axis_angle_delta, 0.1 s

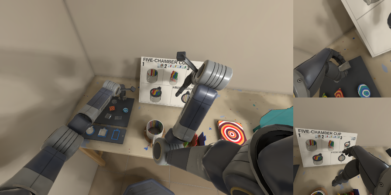R 456 -282 1096, 27 25 -93, 64 -77 -3, 96, tips 15 -12 123, 21 106 124, 4 106 125, -13 107 122, -28 104 102. L 673 -3 847, 0 0 -100, -97 25 0, 23, tips 15 -27 124, 24 -65 125, 6 -64 125, -10 -40 60, -21 -40 54. Base. Camera 108 -20 1516, 61 -16 -78, -25 -97 0

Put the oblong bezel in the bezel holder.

right position: 0.0 0.0 0.0
left position: -2.5 0.8 0.3; rotation: 0.00 0.00 -1.00 10.6; gripper: 0.8; thumb: 0.0 -0.8 -0.2; index: 0.0 0.4 -0.1; middle: 0.0 0.4 -0.1; ring: 0.0 -0.1 -0.3; little: 0.0 0.0 -0.1
base: 0.0 0.0 0.0
